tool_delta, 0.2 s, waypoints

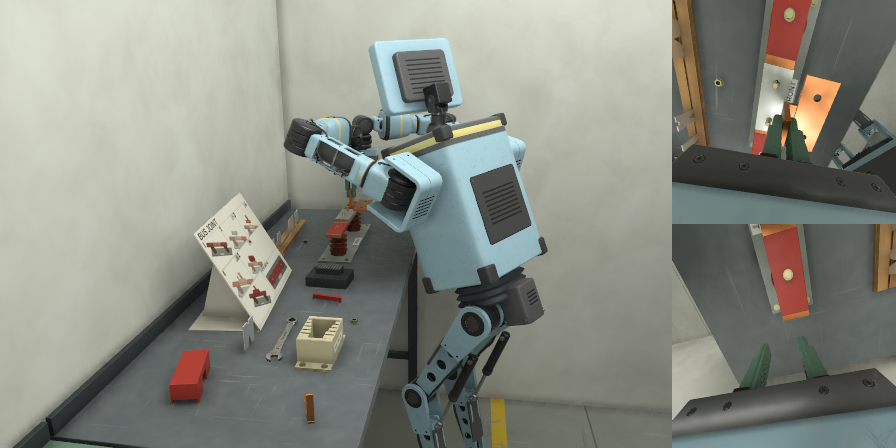R 86 536 2330, -1 100 0, -98 -1 22, 38. L 33 539 2114, 0 100 0, 98 0 -22, 8. Base. Camera 724, -1 29 96, 100 4 0

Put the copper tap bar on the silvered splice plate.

R501501501500500501500 L501471502499500500492 B500500500
